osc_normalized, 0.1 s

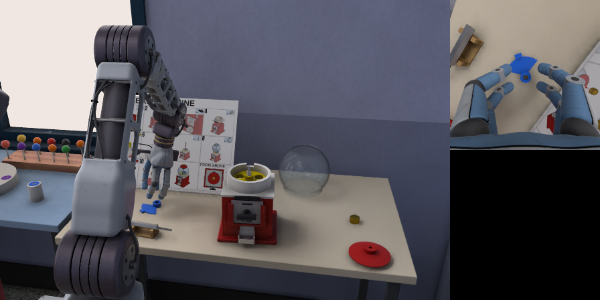R 824 82 60, -15 23 -96, 84 55 0, 42, tips 18 -29 147, 18 29 147, -18 29 147, -18 -29 147. Base. Camera -308 -373 728, 89 18 -41, 19 -98 -1

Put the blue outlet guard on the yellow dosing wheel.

[-0.005, 0.009, -0.034, 0.000, 0.000, 0.000, 0.34, 0.000, 0.000, 0.000, 0.000, 0.000, 0.000, 0.000, 0.000, 0.000, 0.000, 0.000, 0.000, 0.000, 0.000, 0.000]
